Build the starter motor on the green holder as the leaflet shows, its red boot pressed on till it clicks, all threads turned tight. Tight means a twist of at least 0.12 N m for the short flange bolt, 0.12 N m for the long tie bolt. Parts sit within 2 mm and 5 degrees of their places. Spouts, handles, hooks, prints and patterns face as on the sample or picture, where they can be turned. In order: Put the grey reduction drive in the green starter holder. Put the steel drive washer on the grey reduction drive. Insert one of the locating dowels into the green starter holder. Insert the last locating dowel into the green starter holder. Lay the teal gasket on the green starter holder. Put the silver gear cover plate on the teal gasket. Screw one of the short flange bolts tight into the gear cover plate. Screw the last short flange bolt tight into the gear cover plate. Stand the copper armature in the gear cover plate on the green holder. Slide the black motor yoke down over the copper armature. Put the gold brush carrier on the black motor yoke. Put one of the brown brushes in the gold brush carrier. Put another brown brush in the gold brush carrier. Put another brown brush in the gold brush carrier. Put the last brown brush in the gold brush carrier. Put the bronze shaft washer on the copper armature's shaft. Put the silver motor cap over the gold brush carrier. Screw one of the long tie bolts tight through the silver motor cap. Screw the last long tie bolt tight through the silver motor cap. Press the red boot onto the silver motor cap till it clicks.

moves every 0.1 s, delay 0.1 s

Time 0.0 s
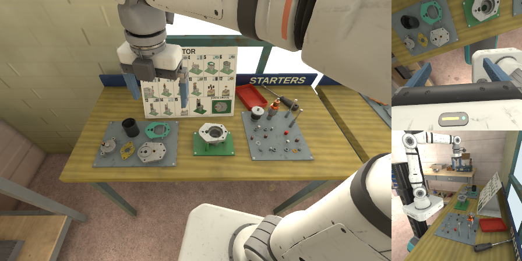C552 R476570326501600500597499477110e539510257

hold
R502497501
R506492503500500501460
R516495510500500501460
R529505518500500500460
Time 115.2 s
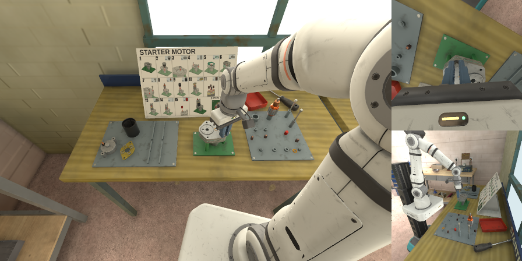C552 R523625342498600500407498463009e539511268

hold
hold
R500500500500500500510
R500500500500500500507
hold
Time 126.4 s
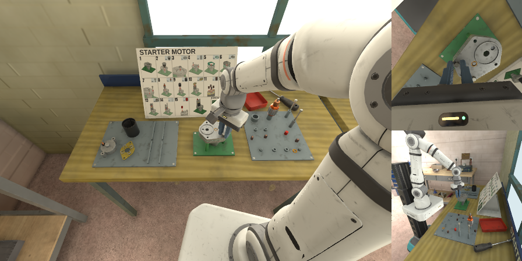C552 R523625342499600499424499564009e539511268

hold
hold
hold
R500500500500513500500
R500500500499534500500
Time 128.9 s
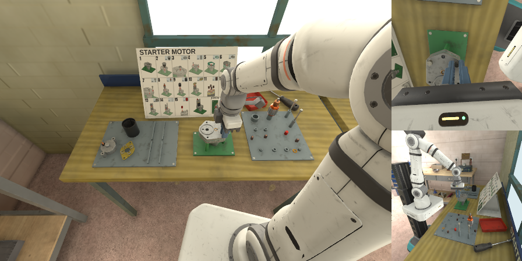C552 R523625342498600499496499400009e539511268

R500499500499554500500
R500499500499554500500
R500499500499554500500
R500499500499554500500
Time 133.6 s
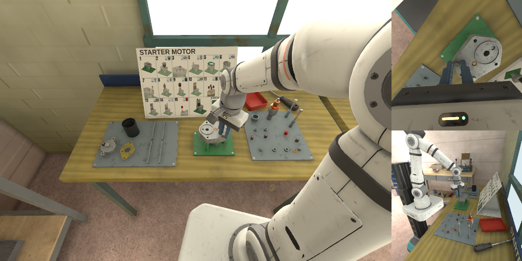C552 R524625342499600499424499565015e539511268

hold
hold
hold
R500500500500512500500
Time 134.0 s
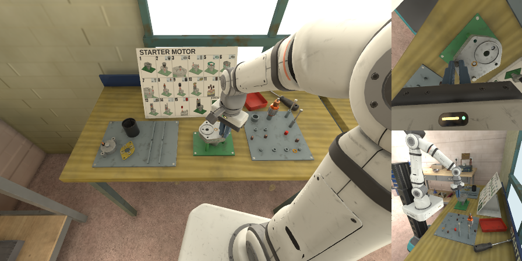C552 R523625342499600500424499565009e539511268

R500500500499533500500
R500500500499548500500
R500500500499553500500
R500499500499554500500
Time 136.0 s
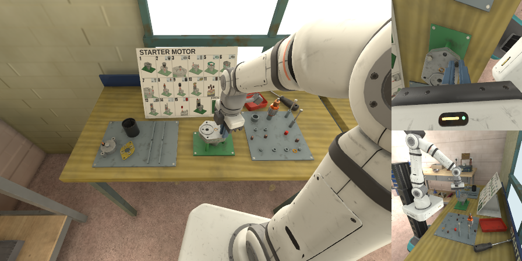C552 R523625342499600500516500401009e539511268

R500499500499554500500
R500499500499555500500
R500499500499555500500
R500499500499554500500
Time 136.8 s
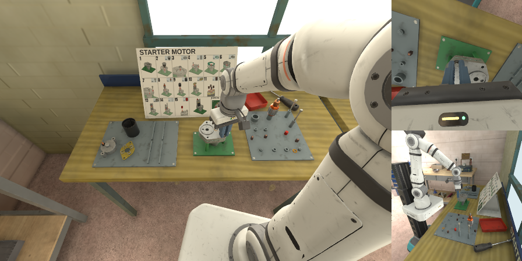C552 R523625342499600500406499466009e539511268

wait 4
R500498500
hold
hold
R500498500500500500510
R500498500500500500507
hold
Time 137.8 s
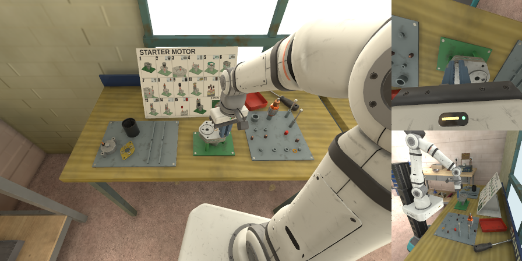C552 R523625342499600499406499467009e539511268

hold
hold
hold
hold
R501501499500500499500
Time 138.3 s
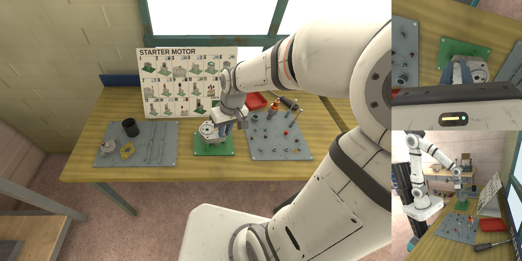C552 R523625342499600499406499467016e539511268

R500502499500490498500
R500501500500471499500
R500500500500458500500
R500500500500454500500
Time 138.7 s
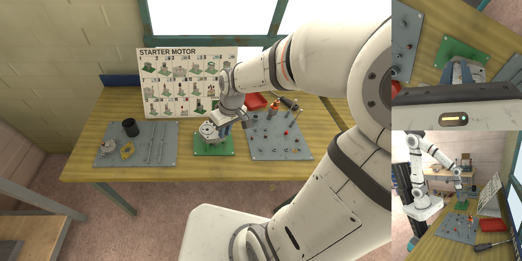C552 R524625341500600499424500435016e539511268

R500500500501453500500
R500500500500453500500
R500499500500453500500
R500499500500453500500
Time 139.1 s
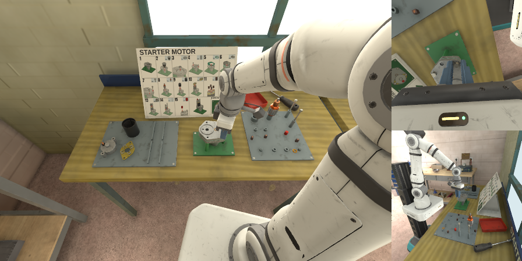C552 R523625342501600500483500401016e539511268

R500500500500453500500
R500500500500453500500
R500500500500453500500
R500500500500453500500
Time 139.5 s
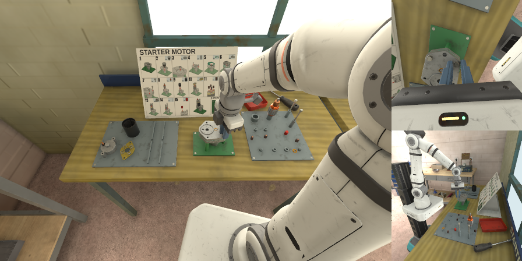C552 R524625341500600500551500414016e539511268

R500500500500464500500
R500500500500482500500
R500499500
hold
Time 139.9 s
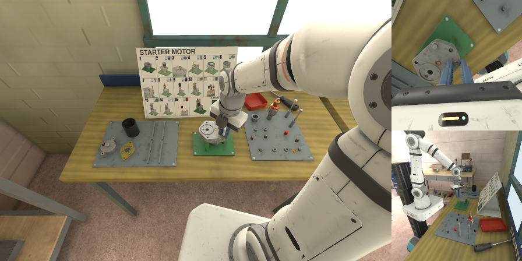C552 R524625341500600500576500435016e539511268

R500500500500501500484
hold
R500500500
hold
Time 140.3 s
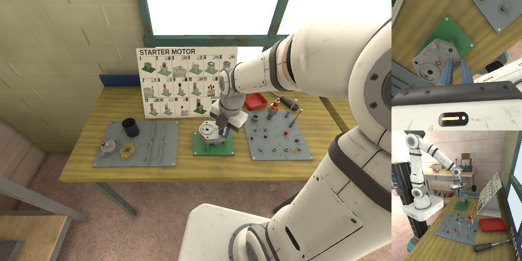C552 R523625342500600500576500435010e539511268

hold
hold
R500500500500507500500
R500500500500519500500
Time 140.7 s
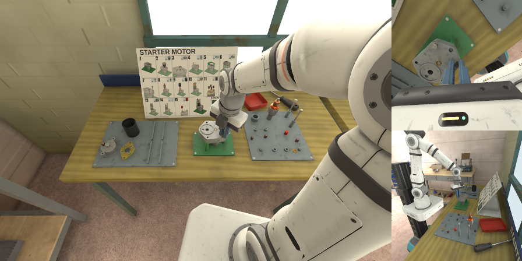C552 R523625342500600500573500432009e539511268

R500500500500528500500
R500500500500531500500
R500500500500524500500
R500500500500512500500
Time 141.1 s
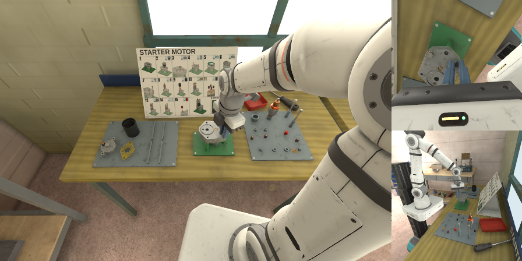C552 R523625342500600500541500409009e539511268

hold
hold
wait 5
R500501500500520500500
R500501500500539500500
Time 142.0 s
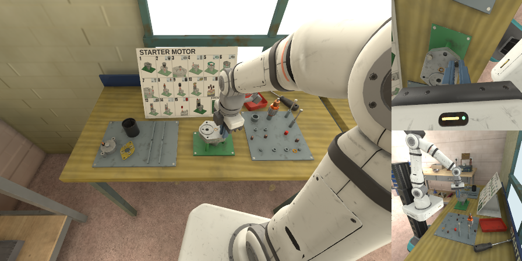C552 R523625342500600500536500407009e539511268

R500501500500547500500
R500501500500548500500
R500500500500548500500
R500500500500545500500
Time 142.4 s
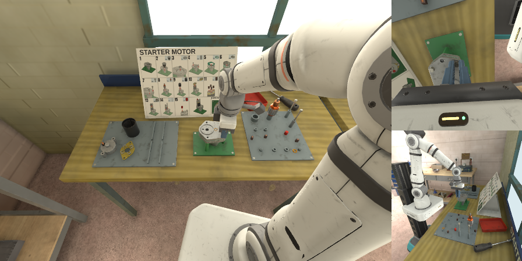C552 R523625342501600500470500405009e539511269

R500500500500529500500
hold
hold
hold
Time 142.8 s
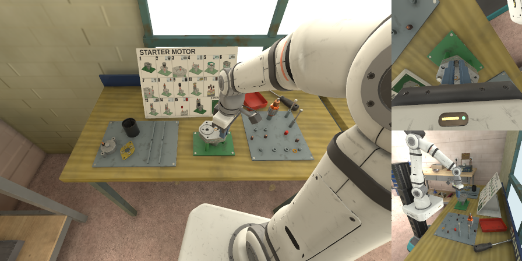C552 R523625342501600499439500421010e539511269

R500500499500500500510
R500500499500500500506
hold
R500500500
hold
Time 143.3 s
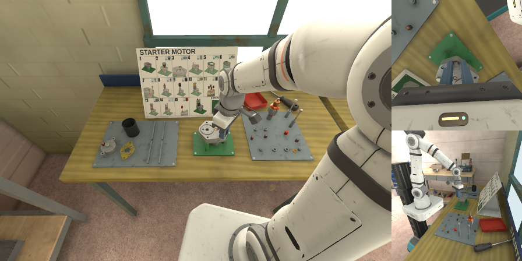C552 R523626341501600499439500421016e539511269

hold
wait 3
R500495500
R501490500500499500522
R507485504500494500500
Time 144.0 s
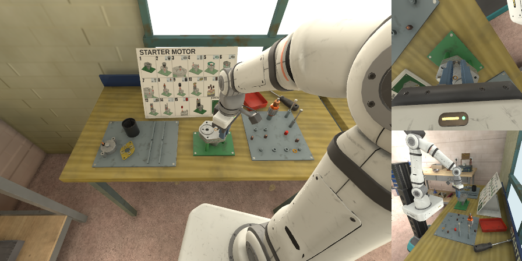C552 R523624342501600499439500420016e539511267

R516482511500489500500
R527481519500487500500
R536482525500487500500
R542486528500488500500
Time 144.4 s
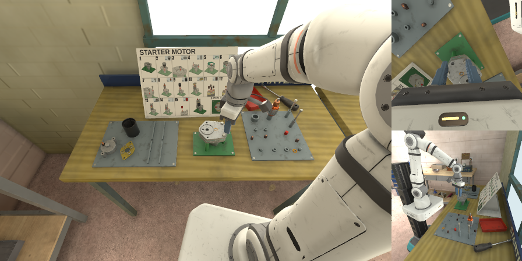C552 R532617348500600500453500412038e541511268

R543489529500489500500
R543490530500489499500
R544491530500490499500
R544494530500490500500
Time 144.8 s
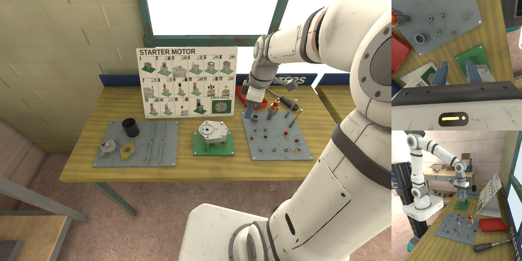C552 R550612360500600499468499405038e545513278

R544496530501490500500
R544497531501489499500
R543499530500489499500
R539503527500489499500
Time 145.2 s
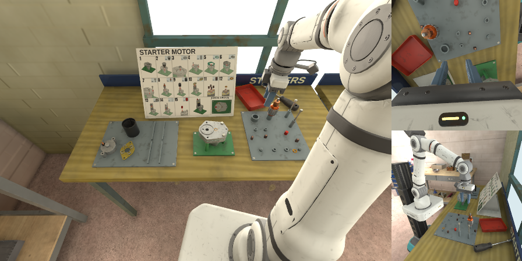C552 R569610373500600500483500401038e551517291

R534506523500488500500
R524509516500488500500
R515511510501489499500
R506508505501493499500
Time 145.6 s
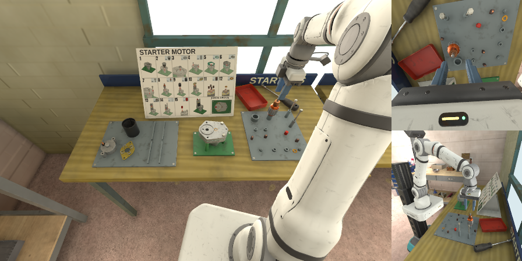C552 R582613382500600499501499400038e557522299

R501504501
R500502500
hold
hold
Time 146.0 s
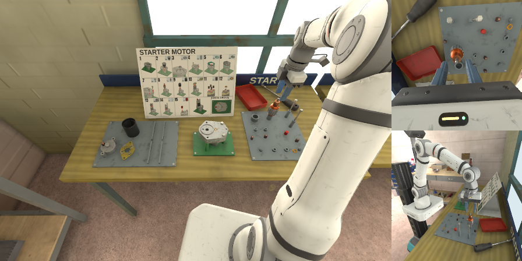C552 R583615383500600499505499400038e557522300

hold
R500503500
R500508500
R500514500
R500517500
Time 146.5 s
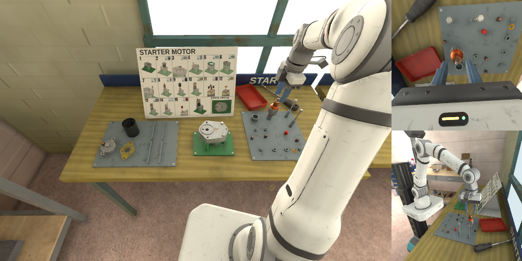C552 R583618383500600500505499400038e557523301

R500517500
R500514499
R500510499
R500508500
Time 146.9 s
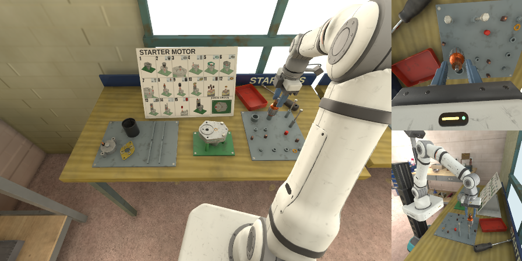C552 R583625383500600499505499400038e558524303

hold
hold
R499500499500500500463
hold
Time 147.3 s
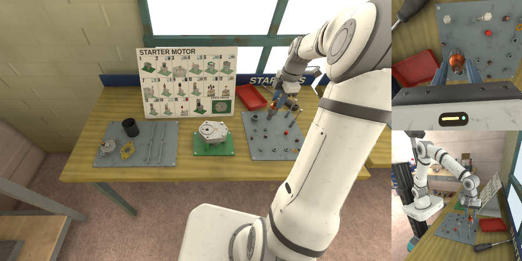C552 R583626383500600499505499400038e558525303

R500500500
hold
hold
hold
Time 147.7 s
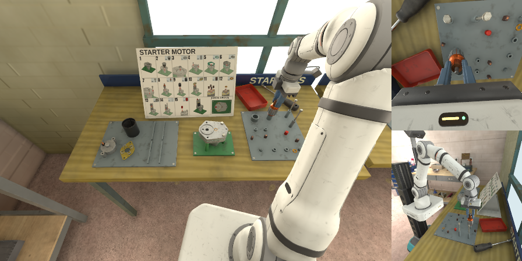C552 R583626383500600499505499400021e558525303

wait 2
R500495500
R500490500
R500482500
R498477498
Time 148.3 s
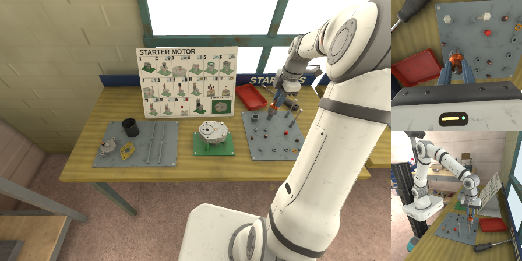C552 R583624383500600499505499400021e558524302

R491473495500496500500
R481473491500492500500
R469475486500490500500
R460477482500491500500
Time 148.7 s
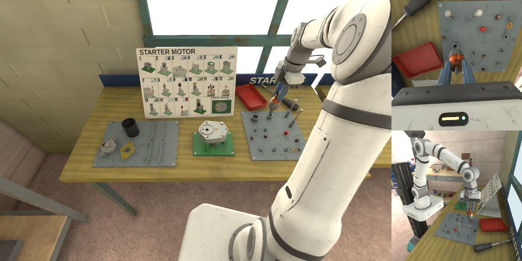C552 R577613380501600499512499401021e553519295

R456479480500492500500
R455481479500493500500
R454484479500493500500
R454485478500493501500
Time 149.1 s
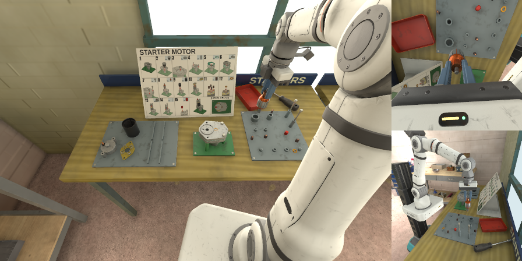C552 R559605372501600500524500403021e546514283

R454486478500494501500
R454487479500494500500
R453488479500494500500
R453490479500493501500
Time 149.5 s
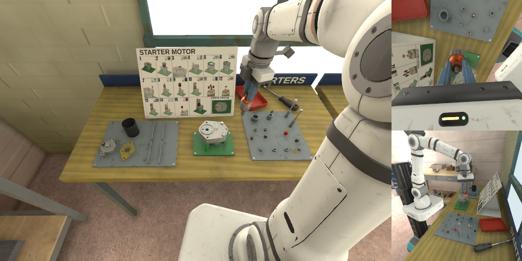C552 R539599363501600500533500406021e541511272

R453492478500493501500
R453494479499493500500
R457498481499492500500
R463503484500491500500
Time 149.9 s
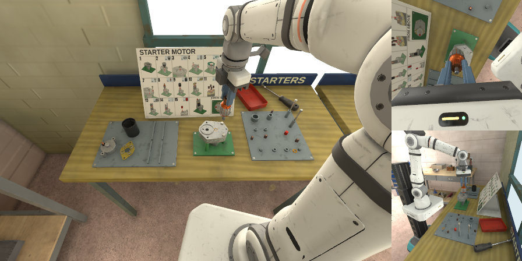C552 R519596353501600500543499410021e539511266

R474507488500492501500
R484510493500493501500
R493509497
R498505499500498500500
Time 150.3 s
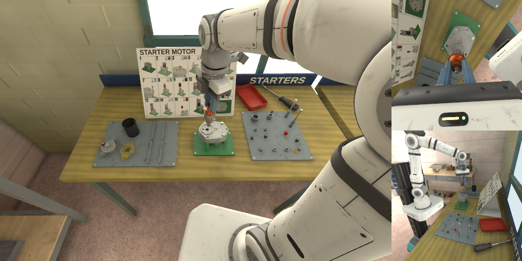C552 R509600349501600500553500415021e538511265

hold
hold
hold
R500502500
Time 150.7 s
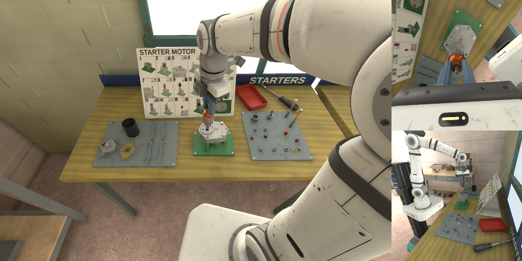C552 R509601349501600500554500416021e538511266

R500505500
R500508500
R500509500
R500512500
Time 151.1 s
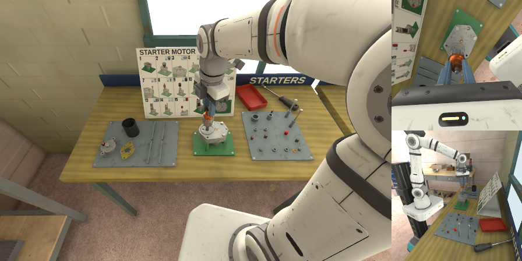C552 R509604349501600500554500416021e537511267

R500514500
R500512500
R500509499
R500504500
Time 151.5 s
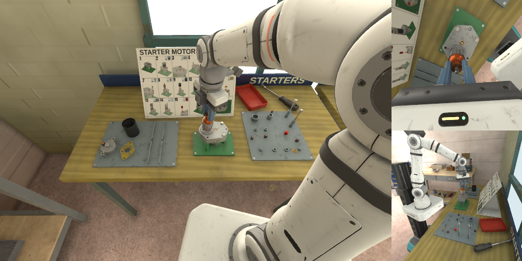C552 R509610349501600500554500416021e537511269

hold
R500500500
hold
R500501500500500500510
hold
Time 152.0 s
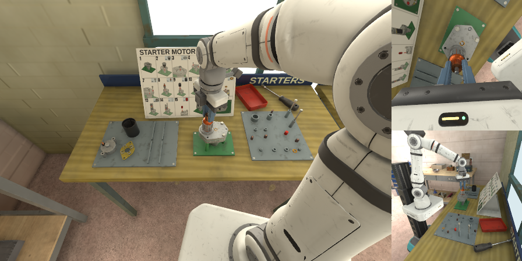C552 R509610349501600500554500416022e537511269

hold
hold
hold
hold
R500494500
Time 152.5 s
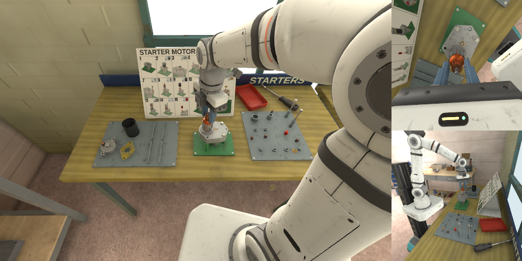C552 R509610349501600500554500416031e537511269

R500486500
R500478499
R498475500500499500540
R487478502500495500540
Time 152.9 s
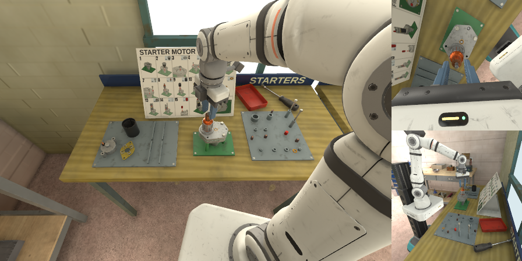C552 R508602349501600500554500416031e538511266

R473485505500490500540
R460496507500489500539
R452505508500491500500
R449511509500492500500
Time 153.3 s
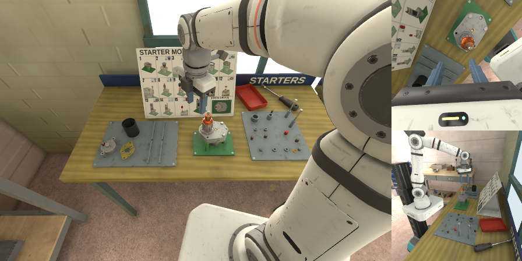C552 R493600352501600500565500424061e533512272

R449513509500493500500
R450515509500493501500
R451516509500493501500
R452518509500494500500
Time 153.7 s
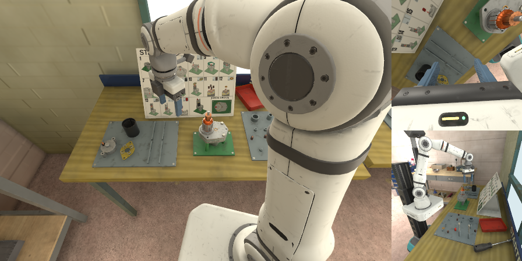C552 R471606355501600500573499432073e522516283

R452519509500494500500
R452520508500494501500
R452521508500494501500
R453522508500493501500
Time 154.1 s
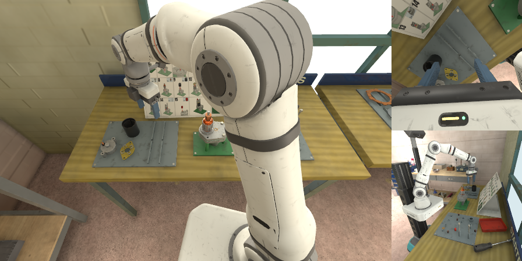C552 R450614359501600500579499439073e508524293

R455524508500493501500
R460524507500493501500
R466522506501492500500
R476520504501492500500
